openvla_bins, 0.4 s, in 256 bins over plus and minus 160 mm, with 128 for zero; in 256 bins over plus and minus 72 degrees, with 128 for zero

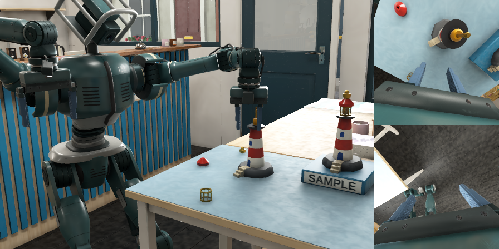R -345 -16 1042, 3 97 24, -80 16 -57, 110. L 191 4 1287, 3 97 24, 98 2 -21, 52. Base. Camera 497, -3 -97 -24

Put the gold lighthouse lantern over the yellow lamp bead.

128 128 128 128 128 128 255 76 175 84 127 100 121 120 128 128 128
